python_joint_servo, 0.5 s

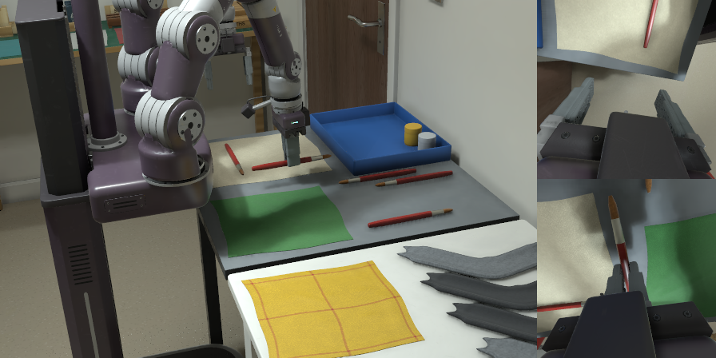R joints -33 24 12 121 -4 21 35, 345 -10 62, 6 1 -100, 3 -100 -1, 12. L joints 43 0 28 113 14 50 -143, 282 337 145, 0 -26 -97, -100 0 0, 94. Torso joints 642. Base. Camera -84 -1514 766, 22 87 -43, 96 -26 -5
right.servo_j([-0.578, 0.412, 0.207, 2.111, -0.069, 0.359, 0.614])
right.gripper.move(0.012)
left.servo_j([0.747, -0.004, 0.483, 1.979, 0.248, 0.878, -2.493])
left.gripper.move(0.094)
torso.move(0.642)
base.move(0.000, 0.000, 0.000)

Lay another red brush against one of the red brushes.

right.servo_j([-0.695, 0.416, 0.194, 2.085, -0.040, 0.391, 0.347])
right.gripper.move(0.009)
